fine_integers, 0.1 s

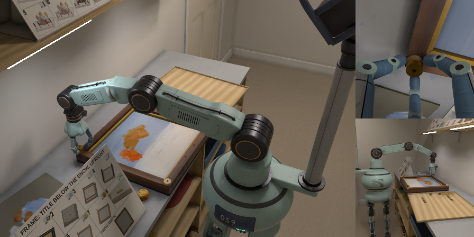R 17 -699 74, -2 0 -100, 26 97 -1, 33, tips 0 -24 146, 21 12 147, -21 12 146. Base. Camera 953 181 1110, -74 -34 -59, -43 90 1
1682,-69890,7445,-4129,-30943,40,3253,0,-2445,14642,2085,1172,14667,-2110,1233,14642,0,0,0

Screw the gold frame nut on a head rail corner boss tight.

1678,-69875,7425,-4182,-30937,39,2560,0,-1945,14642,1585,972,14667,-1710,1033,14642,-3,2,0
